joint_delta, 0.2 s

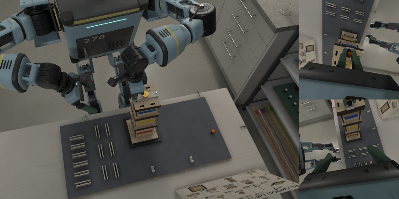R joints 132 62 -104 128 -68 54 -22, 394 -149 346, 8 56 -82, 99 -12 1, 110. L joints 132 14 -98 95 -70 86 -18, 446 8 363, 0 0 -100, -99 12 0, 16. Torso joints 452. Base. Camera 984 -207 1250, -47 25 -84, 38 92 7

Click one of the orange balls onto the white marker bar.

L499501500501499499501484 B500500500
